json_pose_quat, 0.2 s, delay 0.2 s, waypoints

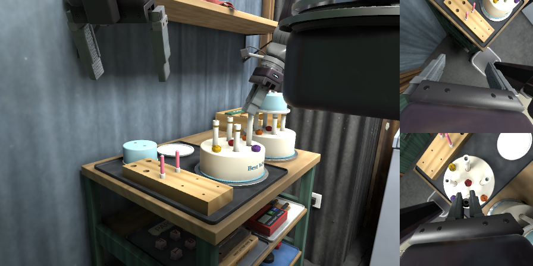R 398 -200 197, 25 36 -90, 82 -58 0, 17. L 342 236 312, 23 -35 -91, -83 -55 0, 94. Base. Camera -9 472 323, 64 -72 -25, -75 -67 2
{"right": {"position": [0.398, -0.200, 0.197], "rotation": [0.105, -0.865, -0.449, -0.198], "gripper": 0.017}, "left": {"position": [0.342, 0.236, 0.312], "rotation": [0.103, 0.860, -0.461, 0.191], "gripper": 0.094}, "base": [0.000, 0.000, 0.000]}

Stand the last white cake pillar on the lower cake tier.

{"right": {"position": [0.398, -0.200, 0.162], "rotation": [0.101, -0.866, -0.451, -0.191], "gripper": 0.011}, "left": {"position": [0.343, 0.236, 0.312], "rotation": [0.102, 0.861, -0.461, 0.192]}}
